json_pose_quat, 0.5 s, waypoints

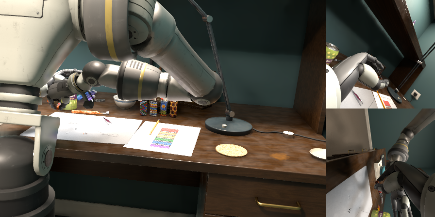R 458 83 109, 59 29 -75, -30 95 13, 0, tips 12 30 105, 13 47 106, 5 38 52, -8 36 47, -18 35 43. L 574 49 183, 6 -100 3, -96 -6 -28, 30, tips 13 -18 104, 18 -60 106, 3 -61 105, -10 -61 102, -23 -63 92. Camera -557 -346 425, 96 9 -27, 11 -99 6
{"right": {"position": [0.458, 0.083, 0.109], "rotation": [0.333, -0.120, 0.928, 0.113], "gripper": 0.000, "thumb": [0.012, 0.030, 0.105], "index": [0.013, 0.047, 0.106], "middle": [0.005, 0.038, 0.052], "ring": [-0.008, 0.036, 0.047], "little": [-0.018, 0.035, 0.043]}, "left": {"position": [0.574, 0.049, 0.183], "rotation": [0.415, 0.433, -0.544, 0.586], "gripper": 0.030, "thumb": [0.013, -0.018, 0.104], "index": [0.018, -0.060, 0.106], "middle": [0.003, -0.061, 0.105], "ring": [-0.010, -0.061, 0.102], "little": [-0.023, -0.063, 0.092]}}

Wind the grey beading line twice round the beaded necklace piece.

{"right": {"position": [0.518, 0.052, 0.063], "rotation": [0.334, -0.121, 0.928, 0.115], "thumb": [0.013, 0.042, 0.101], "index": [0.015, 0.034, 0.101], "ring": [-0.008, 0.035, 0.048]}, "left": {"position": [0.574, 0.052, 0.174], "gripper": 0.029, "index": [0.018, -0.060, 0.105], "middle": [0.003, -0.060, 0.105], "little": [-0.023, -0.062, 0.092]}}
